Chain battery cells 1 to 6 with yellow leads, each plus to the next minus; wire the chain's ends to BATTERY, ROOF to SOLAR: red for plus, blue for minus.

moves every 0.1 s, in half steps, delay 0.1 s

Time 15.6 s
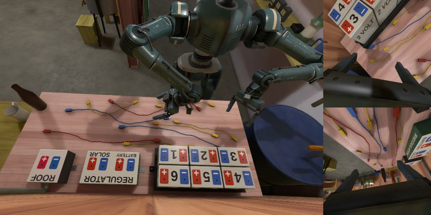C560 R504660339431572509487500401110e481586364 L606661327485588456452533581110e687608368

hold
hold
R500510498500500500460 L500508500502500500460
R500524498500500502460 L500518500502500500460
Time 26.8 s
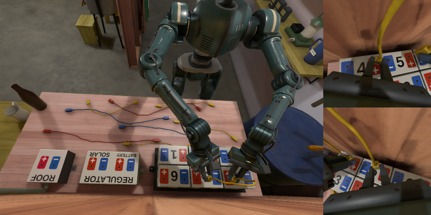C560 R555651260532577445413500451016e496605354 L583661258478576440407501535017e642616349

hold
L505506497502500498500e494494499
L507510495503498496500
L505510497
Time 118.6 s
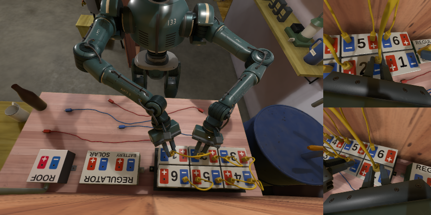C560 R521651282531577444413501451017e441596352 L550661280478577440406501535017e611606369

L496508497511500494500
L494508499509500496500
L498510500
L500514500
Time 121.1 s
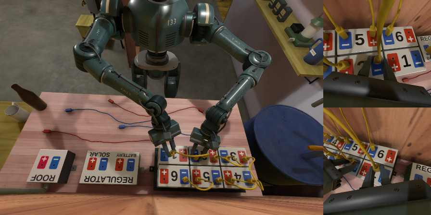C560 R521651282531577444413501451017e441596352 L550666280481581444406501535031e608606367

R502500500 L511466520
R506500501 L516464523
R512504500 L522468526
R525508498 L528478527
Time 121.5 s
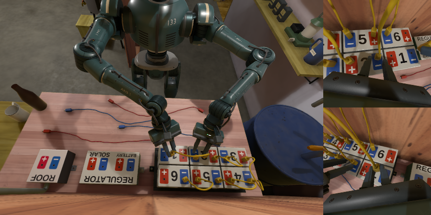C560 R522651282531577444413501451017e441596352 L552659284481581444406501535031e611604370

R539512499 L529486528e529490530
R547518498 L534494526e529490532
R551524499 L534502526
R543528500 L532506524
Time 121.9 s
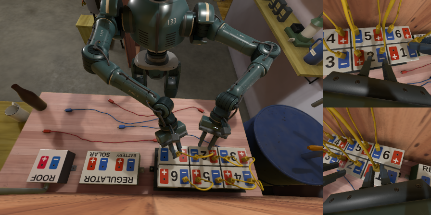C560 R529653282531577444413501451017e448598352 L558656290481581444406501535031e618602376

R533524498 L529506520
R516520499 L524506515
R508514499 L514504511
L505502505
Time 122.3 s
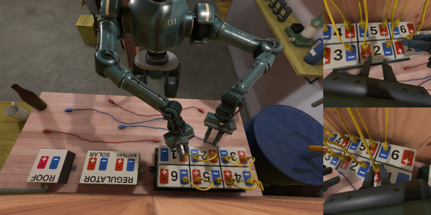C560 R536659281531577444413501451017e456603352 L564657294481581444406501535031e622602382

hold
hold
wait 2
R500510502
R502522502498500502500
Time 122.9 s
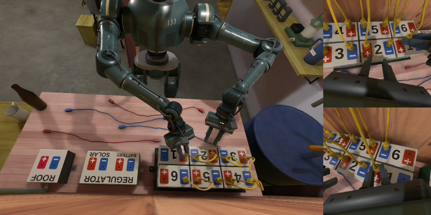C560 R537659281532577444413501451017e457603352 L565657295481581444406501535031e623603383

R502526502e506508501
R500520502e502504500
R496514501e498502500
R495522503502500500500
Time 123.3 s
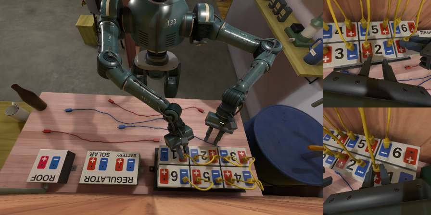C560 R537663282531576443413500451017e457605353 L565657295481581444406501535031e623603383

R495536503
R496554501
R496558501
hold
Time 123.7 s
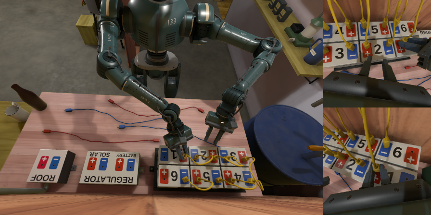C560 R537665282533574441413500451017e457606352 L565657296481581444406501535031e623603383

R498530502
R498508500
R500502500
hold
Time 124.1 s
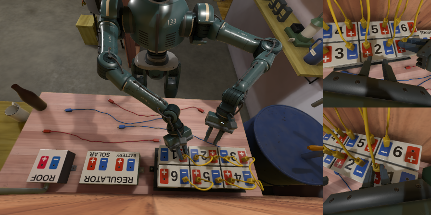C560 R537666282532575443413500451017e457606352 L565658295481581444406501535031e623603383

hold
hold
R498502502500500500514
hold
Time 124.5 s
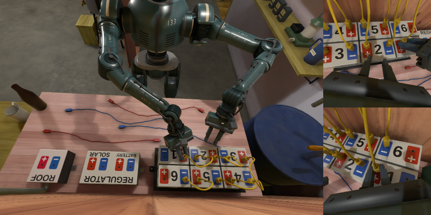C560 R537666282531576444413500451017e458607353 L565657295481581444406501535031e623603383

hold
hold
R500498500 L500502500500500500516
R500492502 L498502502500502498500
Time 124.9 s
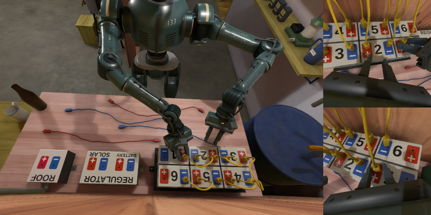C560 R537666282531576444413500451031e457607353 L565657295481581444406501535031e623603383

R497486506502500500500 L495502505501504494500
R492480511503498505500 L488506510502508488500
R483476515503496507500e484472497 L481510513503514482500
R468480521506492511500e472468497 L475512516504518478500
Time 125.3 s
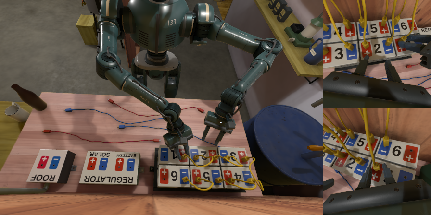C560 R536663283531578445413499451031e456605352 L564658296482582446407505537047e622602382

R449488523509490516500 L470512517504520476500
R430496526513490519500 L470514517505520474500
R414502527513488521500 L470516517507520475500
R404508527513488521500 L469516515507522475500
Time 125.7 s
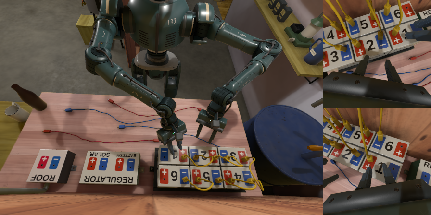C560 R526660288525584451417493445031e447599352 L558661299490586450416519550047e618601377

R399510528514488523500e433480508 L469516513506522477500
R397512528514488523500e437480511 L469516513504520476500
R398514526514488523500e439486513 L469516513505520474500
R396516524514488521500e441492514 L469518513507522475500
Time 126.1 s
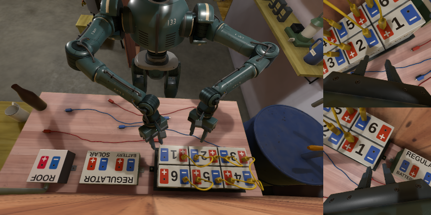C560 R505662293515591461424486437031e433595353 L552664302498589455429530563047e611599370

R396518522514488521500e442496516 L470518511507520475500
R397518520512488523500e448494517 L470518511506520477500
R396520522512486523500e452494518 L470518511506520477500
R396518522512488523500 L470516509506520477500
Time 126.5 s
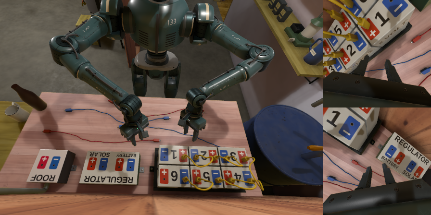C560 R482666298504596471433481428031e420594357 L545668304508591459446539575047e603598363

R397520520514488523500 L470518509507520475500e448490472
R397520520514488521500 L470520509507522475500
R397520520513488521500 L470518509507522475500
R399520520512488523500e464500520 L468518508508520477500
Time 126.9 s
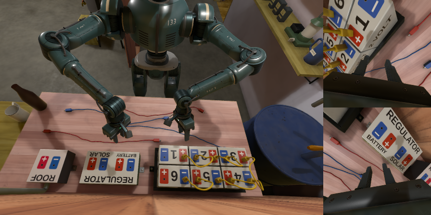C560 R460670302491598480443478420031e410593361 L538672306519590461466543584047e592597357

R399522518512488523500e470496519 L468518508508520477500
R397522518512488523500e470500519 L470520507507520475500
R397522518512488523500e470504519 L470522507507520475500
R399522518514488521500e472504519 L470520507506520477500
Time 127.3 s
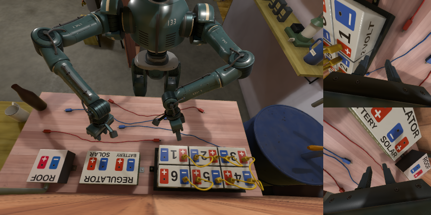C560 R438674306477596487455477414031e403594365 L532675308529588463487542590047e580598353

R397524518514488521500 L470520507508522477500
R397524518512488523500e467522523 L470522507508522477500
R397524518512488523500e467530523 L470522507507520475500
R399524518512488523500e469532523 L471522505507520475500
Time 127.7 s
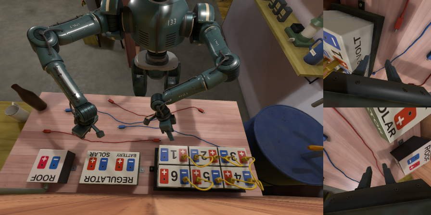C560 R416679310463593493466480408031e396596369 L525680309538584463508537592047e568600350

R399524518512486523500 L471522503508520477500
R399524518512486523500e476526520 L473524503508520477500
R399524518512488523500e476530522 L473524505507520475500
R399526518512488523500 L473524503507520475500
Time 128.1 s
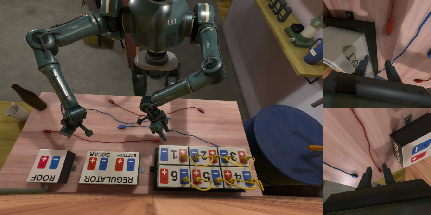C560 R395684313449586497479484404031e390602374 L519685310548579461528528592047e555604350

R397528518513488521500 L473526503508520477500
R399528516513488521500e485528516 L474526499508520477500e453534512
R401528519512488523500e486530520 L476528500508522477500e461546511
R403530517510486522500e489534518 L478530500508520477500e465552514
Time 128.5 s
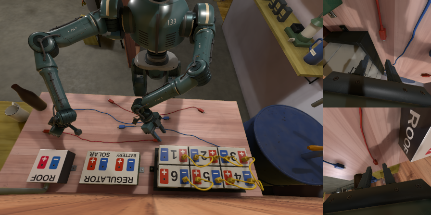C560 R373690317436577500489491401031e387608378 L513690311555572458545516588047e543610352

R410530516511488520500e491534515 L480530498506518479500e469554517
R428528515509490516500e499526506 L484528499505516483500e469544515
R447526511506494511500 L488526498504512487500e479534514
R471518505503496507500 L494518499e486526510
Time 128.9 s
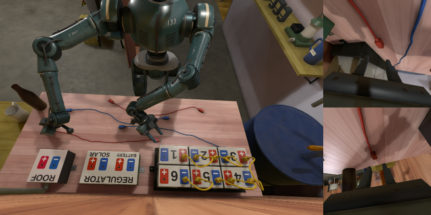C560 R354696320426567500499498400031e385614381 L509697310560565454558503581047e536621355

R487512502501498504500 L498512500500502498500e495520505
Le504510501
L500502500
hold
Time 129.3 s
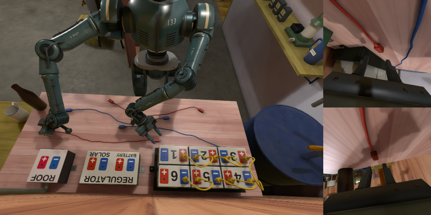C560 R350699321423564499501499400031e386617380 L508699310561563453561501580047e535625356

hold
hold
R500520500 L500516500500500498500
R502538500502502500500 L500534502502500498500e494536513
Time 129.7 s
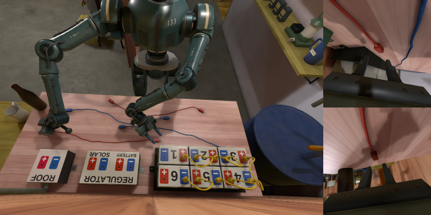C560 R350699321423564499500499400031e386616380 L508700310561563453561501580047e535625356

R502542498 L498542502e495542517
R500534498 L500536500e495538515
R500522500 L500522500e498528512
R500512500 L500512502e501516506
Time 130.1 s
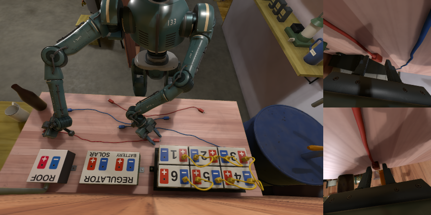C560 R350708321423564500500500400031e389622378 L508707310562563454561499580047e534632359

R500502500 Le502506502
L500502500
hold
R500502500500500500469 L500500498500500500460
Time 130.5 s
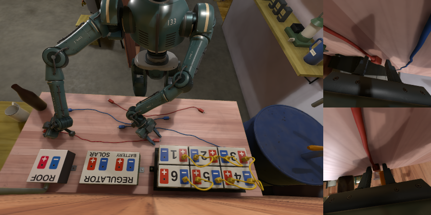C560 R350708321423564500500500400031e390623377 L508708311562563453561499579046e534635360

L500500500500500500460
L500500500500500500460
L500500500500500500466
hold
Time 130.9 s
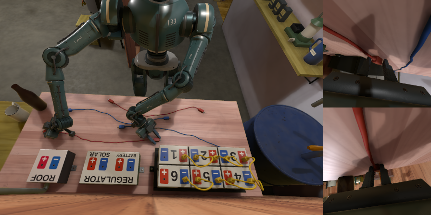C560 R350708321423564500500500400017e390623377 L508708311562563453561499579033e534635360

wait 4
R518496503 L514498501500504500500
R540490503 L532498504500510500500
R565482500 L552498505500518500500
R581478501 L564498506500522500500
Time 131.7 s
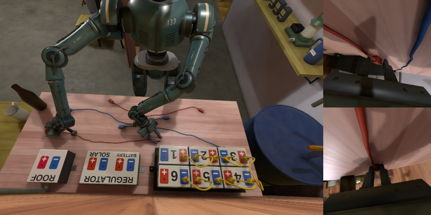C560 R354708321423564500500500400017e390622377 L511708311560563451563499577033e539633358

R585478501 L564500506500522500500
R575480501e511482486 L554504506500518500500
R549488501 L531504506500510498500
R522494500 L514500503
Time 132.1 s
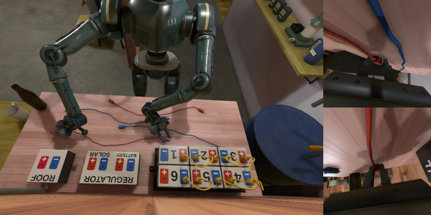C560 R371703322423564500500500400017e391618375 L524708312551564442575500566033e556629354

R506500501500502498500
L500500500500500500500
hold
hold
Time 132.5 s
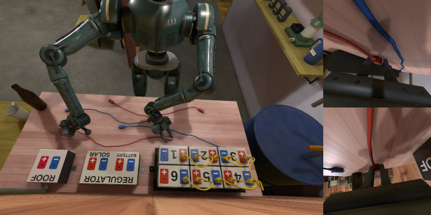C560 R374702322424565501499500400017e392618374 L526708313551563442576499565033e557629354

L500500500500500500510
R500500500
hold
hold
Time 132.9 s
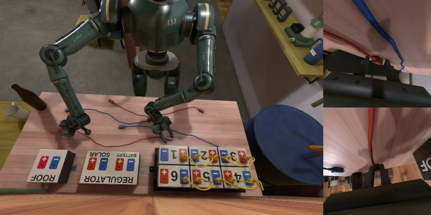C560 R374702322424565501499500400017e392618374 L526708313551563442576499565043e557629354

L500500500500496500500
L500500500500488500500
L500500502500478500500
L500500502500468500500
L500498502500462502500
